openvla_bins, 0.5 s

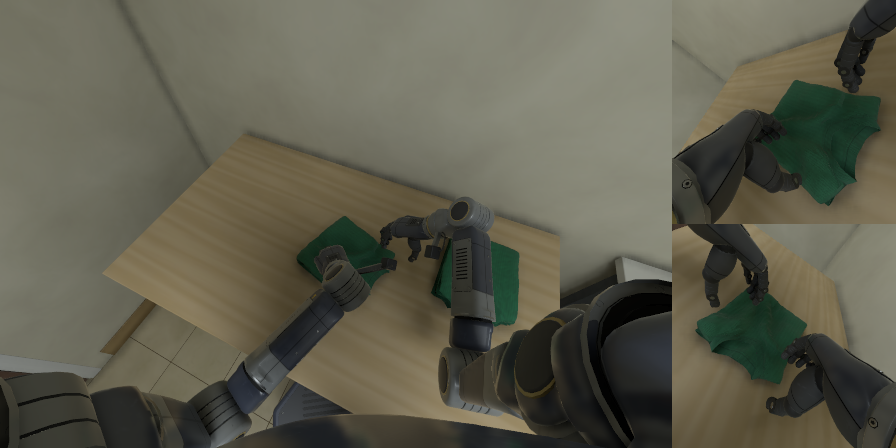R 173 75 741, -2 65 76, -81 -46 37, 65, tips 15 7 124, 21 87 125, 4 87 125, -13 87 122, -27 89 109. L 11 128 718, 7 53 84, 31 79 -52, 64, tips 15 -7 124, 21 -86 125, 4 -87 125, -12 -87 122, -28 -90 109. Base. Camera 1548, 0 -55 -83

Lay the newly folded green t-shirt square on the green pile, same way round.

109 115 138 132 123 131 173 128 128 128 128 128 128 128 128 128 128 128 128 128 128 128 150 145 111 130 115 101 171 128 128 128 128 128 128 128 128 128 128 128 128 128 128 128 128 128 128
